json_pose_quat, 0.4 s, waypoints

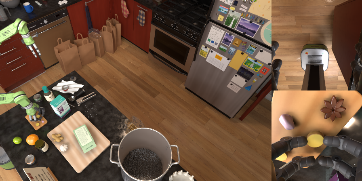R 377 -496 10, 12 -17 -98, 82 57 0, 22, tips 18 -21 130, 18 17 130, -18 10 128, -18 -11 128. L 635 -17 221, 0 0 -100, 0 -100 0, 126, tips 18 74 147, 18 -74 147, -18 -74 147, -18 74 147. Base. Camera 396 -1518 1324, 43 43 -79, 73 -68 2
{"right": {"position": [0.377, -0.496, 0.010], "rotation": [0.092, 0.459, 0.882, -0.050], "gripper": 0.022, "thumb": [0.018, -0.021, 0.130], "index": [0.018, 0.017, 0.130], "middle": [-0.018, 0.010, 0.128], "ring": [-0.018, -0.011, 0.128]}, "left": {"position": [0.635, -0.017, 0.221], "rotation": [0.001, -1.000, 0.000, 0.001], "gripper": 0.126, "thumb": [0.018, 0.074, 0.147], "index": [0.018, -0.074, 0.147], "middle": [-0.018, -0.074, 0.147], "ring": [-0.018, 0.074, 0.147]}, "base": [0.000, 0.000, 0.000]}

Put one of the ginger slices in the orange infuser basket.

{"right": {"position": [0.378, -0.495, 0.013], "gripper": 0.008, "thumb": [0.018, -0.017, 0.129], "index": [0.018, 0.012, 0.129], "middle": [-0.018, 0.009, 0.128], "ring": [-0.018, -0.010, 0.128]}, "left": {"position": [0.636, -0.017, 0.221], "rotation": [0.000, -1.000, 0.000, 0.000]}}
